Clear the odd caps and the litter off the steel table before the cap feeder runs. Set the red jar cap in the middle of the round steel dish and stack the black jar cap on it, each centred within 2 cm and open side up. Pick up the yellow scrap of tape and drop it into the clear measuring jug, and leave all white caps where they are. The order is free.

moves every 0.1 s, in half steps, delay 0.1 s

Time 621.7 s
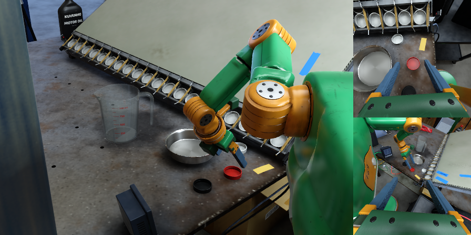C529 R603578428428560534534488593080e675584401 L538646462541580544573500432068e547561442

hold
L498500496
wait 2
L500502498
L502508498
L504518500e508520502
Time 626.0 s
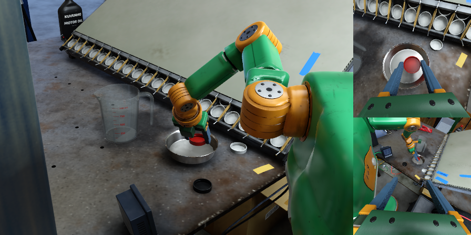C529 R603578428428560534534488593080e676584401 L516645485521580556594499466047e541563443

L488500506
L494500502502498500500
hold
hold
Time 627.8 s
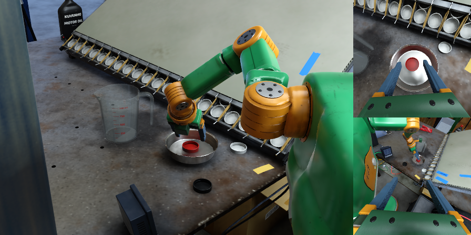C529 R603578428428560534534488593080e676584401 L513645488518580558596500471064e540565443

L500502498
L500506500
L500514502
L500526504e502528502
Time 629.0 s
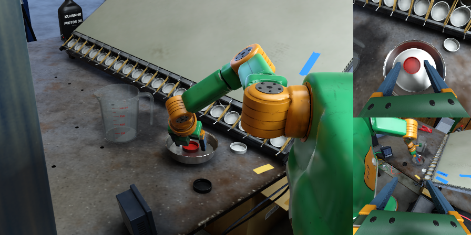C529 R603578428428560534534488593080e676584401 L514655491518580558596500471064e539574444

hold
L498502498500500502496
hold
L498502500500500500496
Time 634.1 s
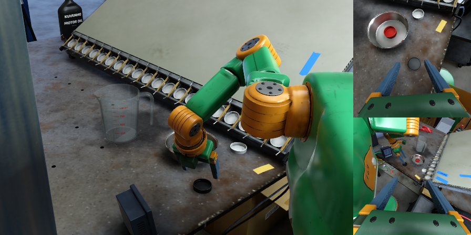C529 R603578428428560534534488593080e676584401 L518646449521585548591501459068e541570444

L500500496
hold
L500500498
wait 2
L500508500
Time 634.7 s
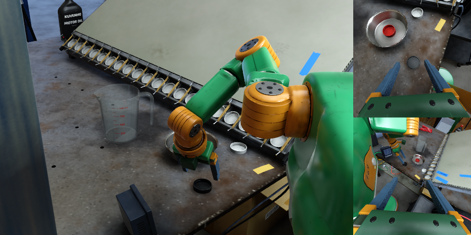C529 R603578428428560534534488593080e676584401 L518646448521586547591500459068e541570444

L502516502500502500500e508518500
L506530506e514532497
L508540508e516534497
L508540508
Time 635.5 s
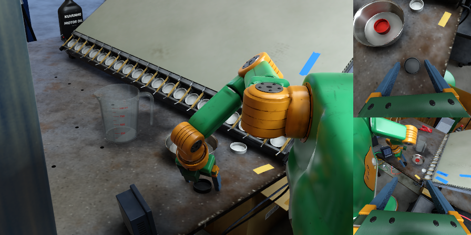C529 R603578428428560534534488593080e676584401 L520657451522586547591500458068e543579443

L500504498500500500496
hold
L496502500500500502496
hold
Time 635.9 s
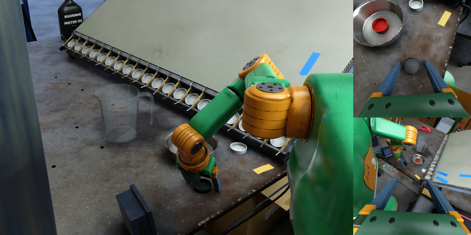C529 R603578428428560534534488593080e676584401 L520658451522586547591499458064e543579443

L494504500500500502496
hold
L494502500500498502496
hold
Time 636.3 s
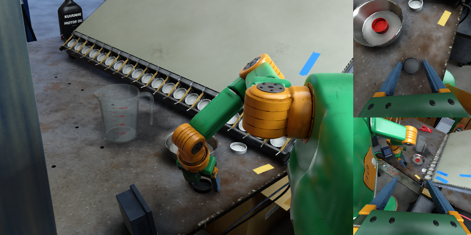C529 R603578428428560534534488593080e676584401 L520658451522586546591499458057e544579443

L496504502502500500496
hold
L496502502500500502496
hold
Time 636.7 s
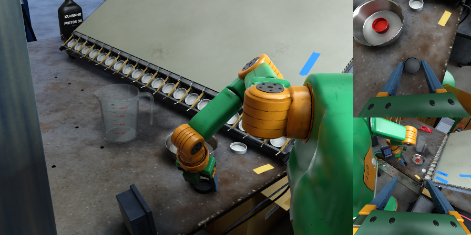C529 R603578428428560534534488593080e676584401 L520658451522585547591499458050e543579443

L498502502500500502496
L498502500
hold
L498496502
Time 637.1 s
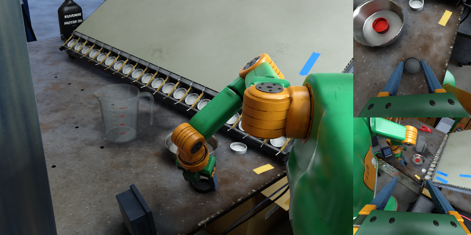C529 R603578428428560534534488593080e676584401 L520658451522586546591500458048e544579443

L498484504
L496466508
L497452514500502498500
L495442532
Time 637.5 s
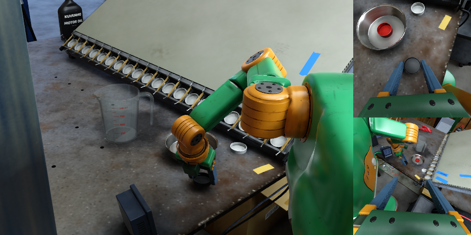C529 R603578428428560534534488593080e676584401 L519653453521586546591500458048e545576443

L492440552502502500500e508444496
L489460572502504500500
L485482587
L482496591502502500500
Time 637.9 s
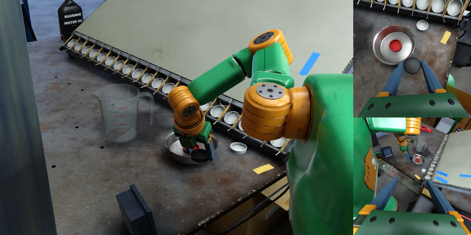C529 R603578428428560534534488593080e676584401 L518644463523586545590499456048e547566442

L481502587
L485502575504500502500
L488502559504500502500
L492502538
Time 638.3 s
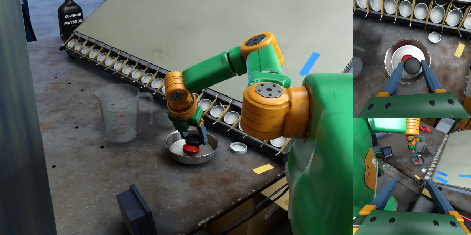C529 R603578428428560534534488593080e676584401 L515644484524586545589499455048e543567443

L495500522
L498500508
L500500502
hold
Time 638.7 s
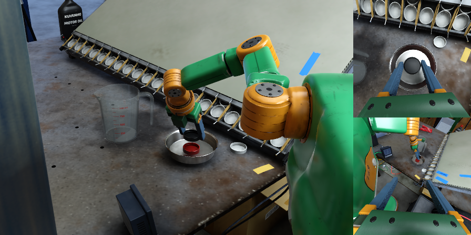C529 R603578428428560534534488593080e676584401 L514644488523586546589500455048e541569444

hold
L500510498
L498520498
L498528500
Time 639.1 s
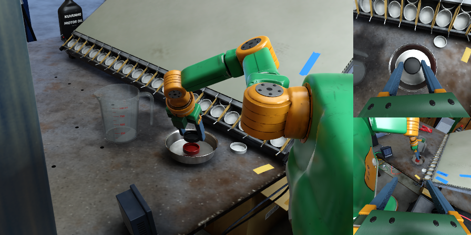C529 R603578428428560534534488593080e676584401 L514645489523586546589500455048e541570444

L498532500
L500526498
L500516498500500500512
hold
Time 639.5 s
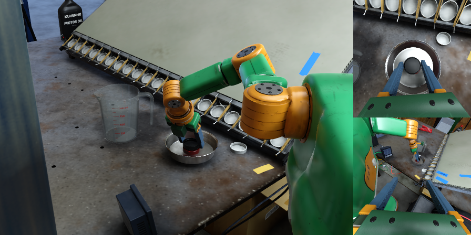C529 R603578428428560534534488593080e676584401 L514651489523586546589500455048e540574444

hold
hold
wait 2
L500492496502504500500
L502480492502510498500
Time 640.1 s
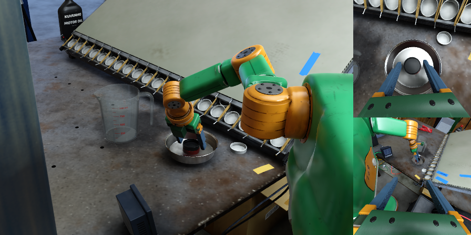C529 R603578428428560534534488593080e676584401 L514652489523586546589500455060e539574444

L507464486504520496500
L517456481506530494496
L541462468506540492500e492476500
L566474457508546490496
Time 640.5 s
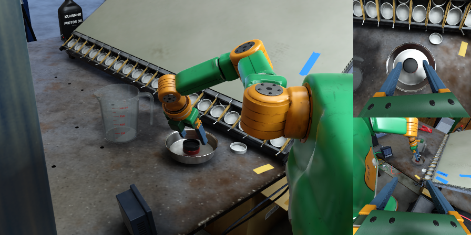C529 R603578428428560534534488593080e676584401 L516645487532584544582499443056e538571444

L586488449508548490500
L594500446508548490496
L598506446508550488500
L594510450506548488496
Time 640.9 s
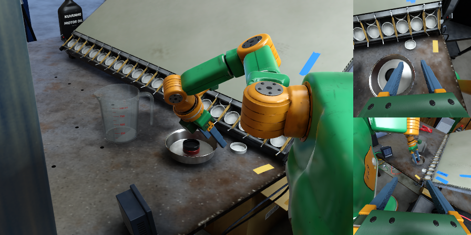C529 R603578428428560534534488593080e676584401 L532642476551579535558499419048e543569443

L581518463506544490500
L563522475506536492496
L541520486504524494500
L522514495502514496500
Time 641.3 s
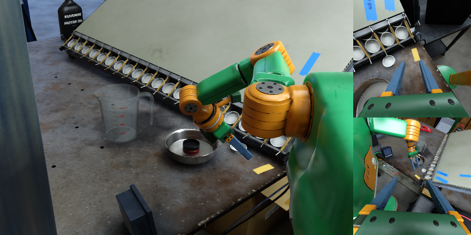C529 R603578428428560534534488593080e676584401 L549645469565573521530500405040e549572442

L510508500500508498500
hold
hold
L498500496502500500497
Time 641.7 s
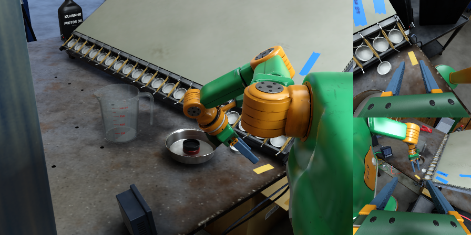C529 R603578428428560534534488593080e676584401 L552647468567572516523500403040e549574442

hold
L500500498
hold
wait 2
L504506500
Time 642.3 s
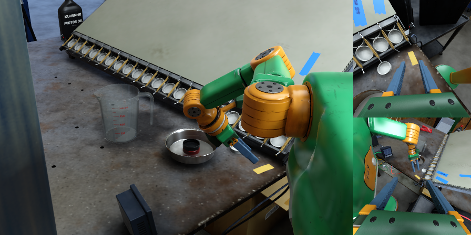C529 R603578428428560534534488593080e676584401 L552648468567572516523500403037e549574442

L514516501
L526528503
L534536505
L530536505
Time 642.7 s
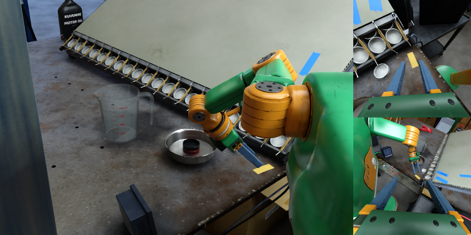C529 R603578428428560534534488593080e676584401 L557652469568572516523500403037e550576442

L522530503500498500500
L514520501
L510512502500500500500
L504506500
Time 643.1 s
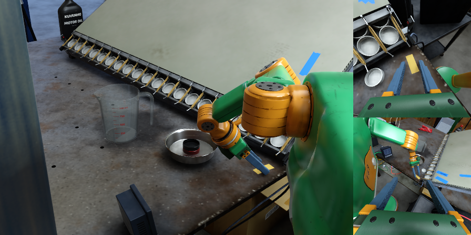C529 R603578428428560534534488593080e676584401 L561658470568572516524500403037e552580441

L504506500500500500463
hold
hold
hold
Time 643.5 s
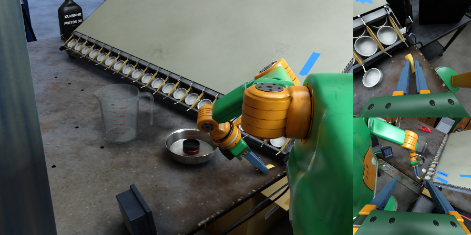C529 R603578427428560534534488593080e675584401 L562658469568572516523499403003e552580441

hold
hold
L500502508
L498494506
L490480502
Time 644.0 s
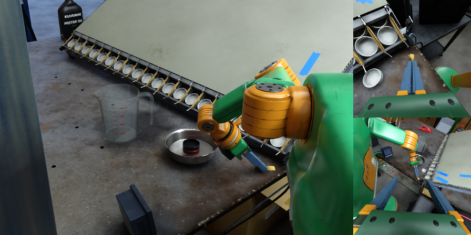C529 R603578427428560534534488593080e676584401 L562658469568572516523499403002e552580441

L476464493
L463460483
L455462480
L459472484
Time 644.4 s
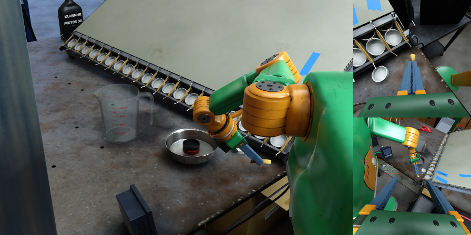C529 R603579429428560534534488593080e676584401 L558653470567572517524500403002e552576441

L470484491
L484492495
hold
hold
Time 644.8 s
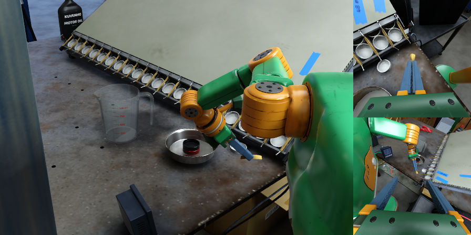C529 R603578428428560534534488593080e676584401 L551647467568572516524500403002e548575442

hold
L498498498
L494496502500498500500
L488494510500492500500e486490505
